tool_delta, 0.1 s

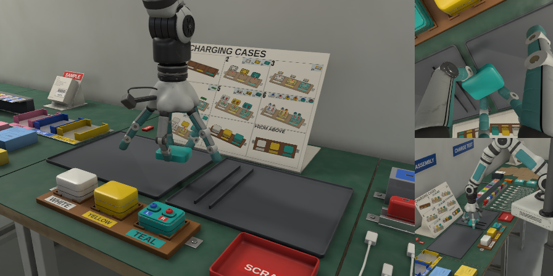R -66 287 711, 0 100 0, 30 0 96, 56, tips 0 -35 147, 102 -33 138, 21 30 146, -21 29 147, -103 -33 137. Base. Camera 370, 1 35 94, 100 -2 0

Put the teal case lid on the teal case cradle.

R486449498501500508485t500504499i500500500m499498499r502496499l500500500 B500500500
